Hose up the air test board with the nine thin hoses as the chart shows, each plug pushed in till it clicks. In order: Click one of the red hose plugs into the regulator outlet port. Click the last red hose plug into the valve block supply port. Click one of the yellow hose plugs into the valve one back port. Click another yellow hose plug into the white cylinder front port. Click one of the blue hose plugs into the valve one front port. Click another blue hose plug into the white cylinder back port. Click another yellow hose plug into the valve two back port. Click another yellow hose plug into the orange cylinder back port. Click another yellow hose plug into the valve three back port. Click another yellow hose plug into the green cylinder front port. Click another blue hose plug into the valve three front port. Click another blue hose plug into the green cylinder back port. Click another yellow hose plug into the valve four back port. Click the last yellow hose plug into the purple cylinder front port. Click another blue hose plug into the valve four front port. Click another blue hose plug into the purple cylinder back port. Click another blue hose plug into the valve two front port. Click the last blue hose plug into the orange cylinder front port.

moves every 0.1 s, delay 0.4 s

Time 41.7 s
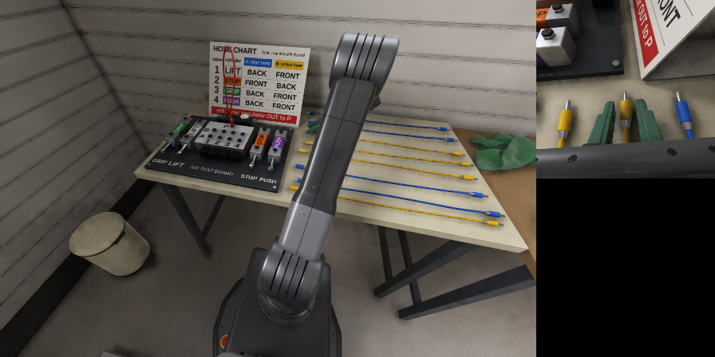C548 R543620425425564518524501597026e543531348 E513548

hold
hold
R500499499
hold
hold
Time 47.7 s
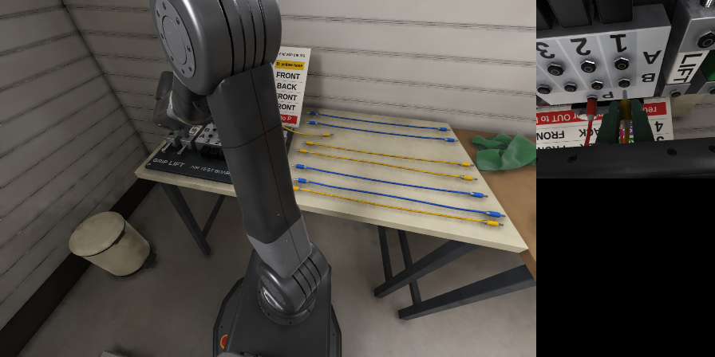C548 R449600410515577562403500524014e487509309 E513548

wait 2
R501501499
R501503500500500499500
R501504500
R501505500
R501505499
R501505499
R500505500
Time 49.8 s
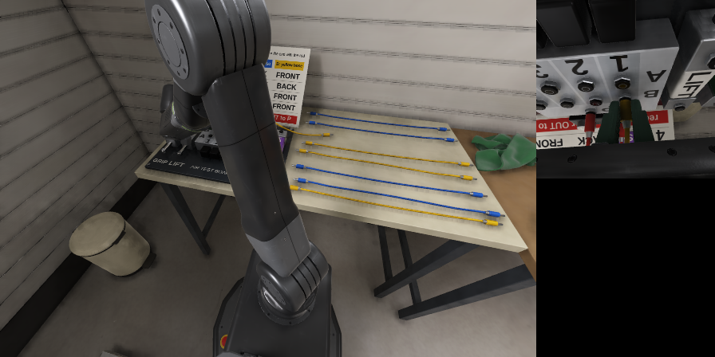C548 R449606411516576563403500524014e484511313 E513548

hold
hold
hold
R501501500499500501513
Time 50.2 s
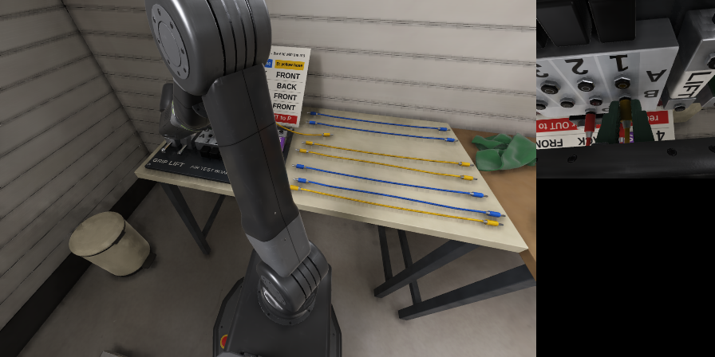C548 R449606411516577562403501524014e485511312 E513548

hold
R501501499499500500500
hold
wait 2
R501498499
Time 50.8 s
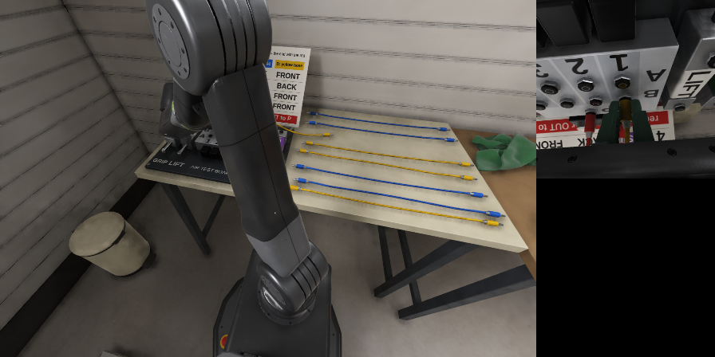C548 R449606410515577562403500524014e485511312 E513548

R500496496
R499494490
R498491481498498499500
R499489475495496498500
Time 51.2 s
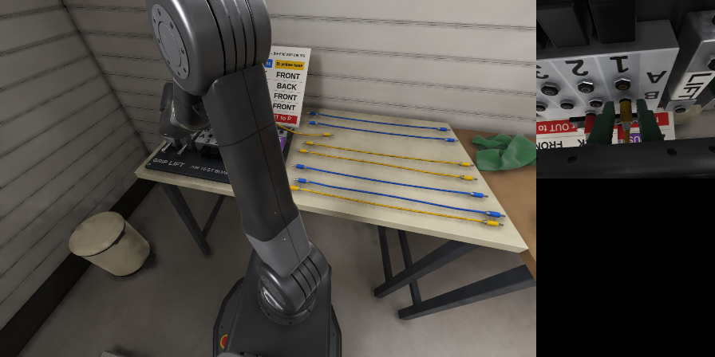C548 R449606410515577561403501524027e485511312 E513548

R508489473492494495500
R518492475489492493500
R527494481488491492500
R533496488488490491500
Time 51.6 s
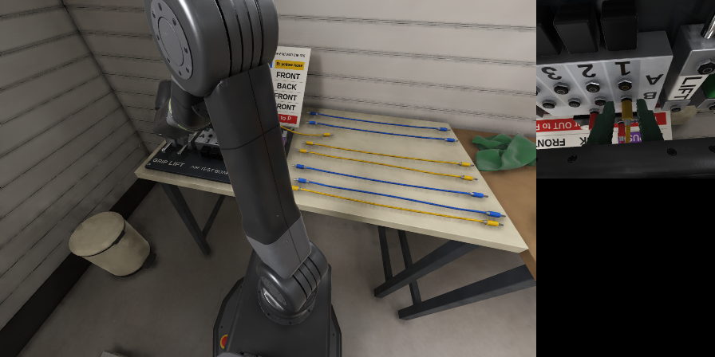C548 R449603404515579560402502522027e486510309 E513548

R536497493488489490500
R537498496489489489500
R537499498490489489500
R538500499491489489500
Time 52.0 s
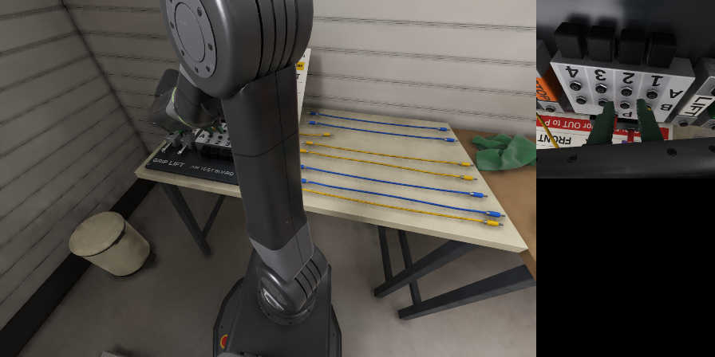C548 R457600395517586549401515508027e493506302 E513548

R538499500491489489500
R538499501491489490500
R539499502491488490500
R539499502491488490500
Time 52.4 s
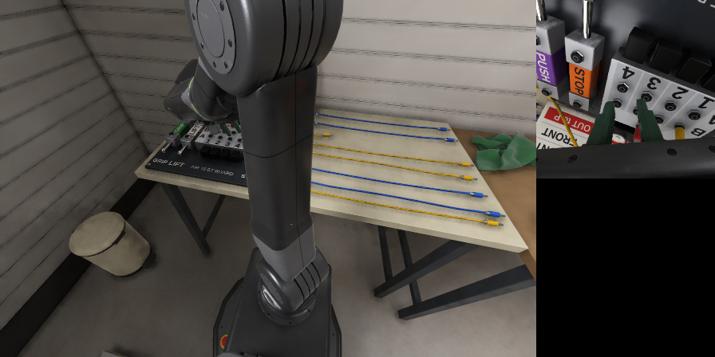C548 R475600393524590537406532484027e499505300 E513548

R539500503491488490500
R539500504490487491500
R538500504490487492500
R538499504490488492500
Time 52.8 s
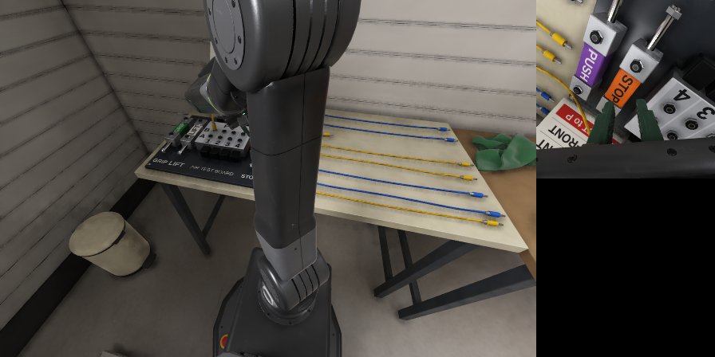C548 R490599394531590530415540465027e502505300 E513548

R537499504489488493500
R536500505488487493500
R534500506489487493500
R533500507489488493500
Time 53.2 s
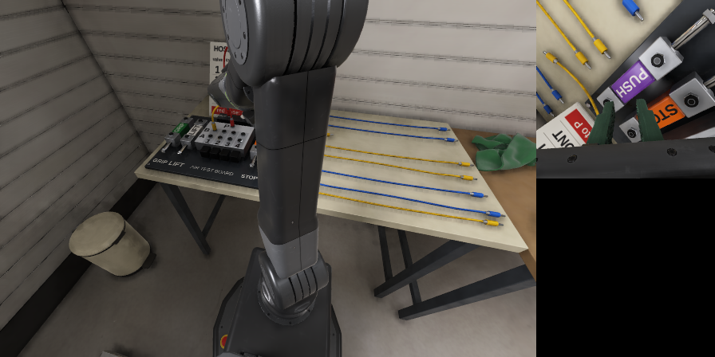C548 R509599396538590522432543441027e504505303 E513548

R533500507488489493500
R532500508488489493500
R530500509488489492500
R528500511488489492500
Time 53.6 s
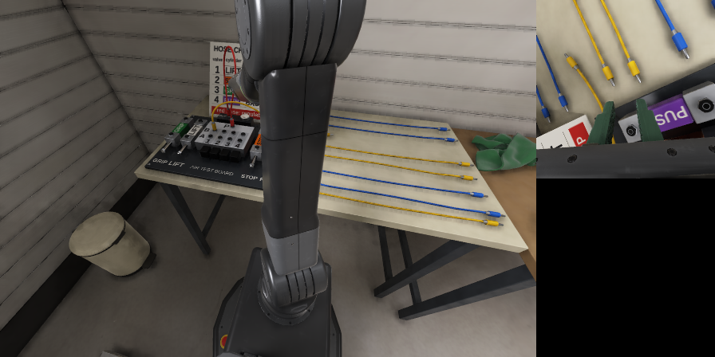C548 R523600398542590514447537424027e505506307 E513548

R527502514488489491500
R525503515489489491500
R521505518490490490500
R516507521490490489500
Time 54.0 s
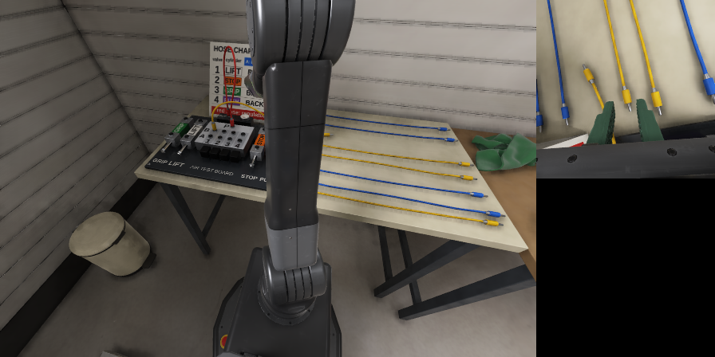C548 R537600402550586505465526410027e507508315 E513548

R511511522490490488500
R507513521492490488500
R506516517493491489500
R507516512495493491500
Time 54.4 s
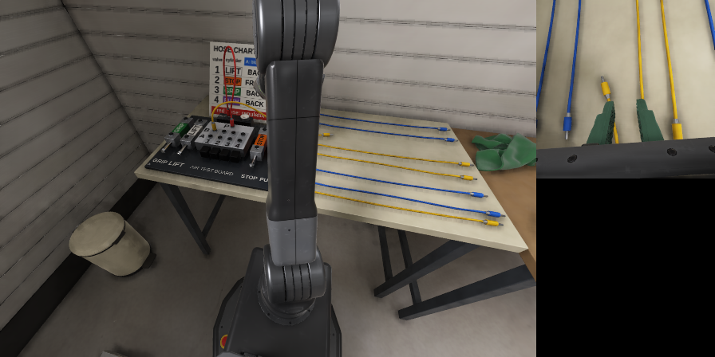C548 R548603411563578499485511402027e507514331 E513548

R507513506497496494500
R505509501
R503504499
hold
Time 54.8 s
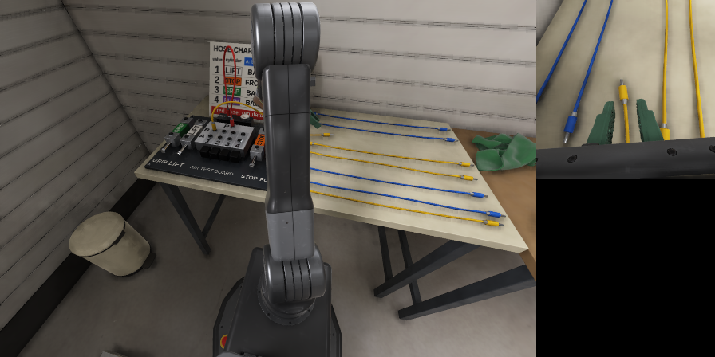C548 R550609418574568499498501400027e506520340 E513548

hold
hold
hold
hold
